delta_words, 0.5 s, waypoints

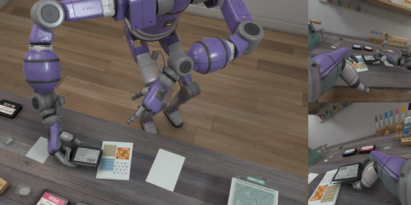R -256 865 448, 74 61 -27, -34 0 -94, 30, tips 15 15 124, 15 75 125, 6 45 63, -10 43 55. L -72 765 578, -70 71 7, 10 0 99, 59, tips 15 4 124, 15 -97 125, 6 -44 74, -10 -40 66. Camera 878, 0 78 62, 100 0 0

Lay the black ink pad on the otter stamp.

R right 0 tipaway 0 open 11t500492500i500509500m500499504r500499504 L right 0 close 1t500500500i500501500m500500500r500500500
